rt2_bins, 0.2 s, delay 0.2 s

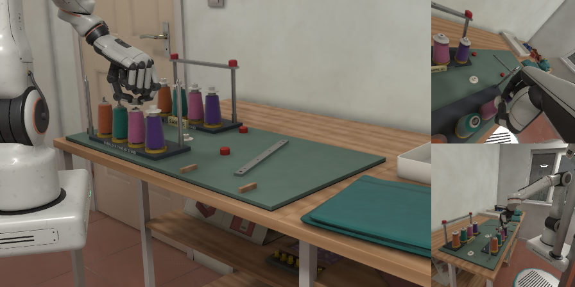R 312 361 141, 2 0 -100, 91 -41 2, 3, tips 25 47 154, 26 79 156, 9 64 89, -14 61 79, -31 59 72. Base. Camera 281 -1173 466, 15 95 -28, 99 -17 -3

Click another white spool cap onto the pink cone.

0 128 127 128 128 128 128 255 128 128 128 128 128 128 128 128 128 128 128 128 128 128 128 128 128 128
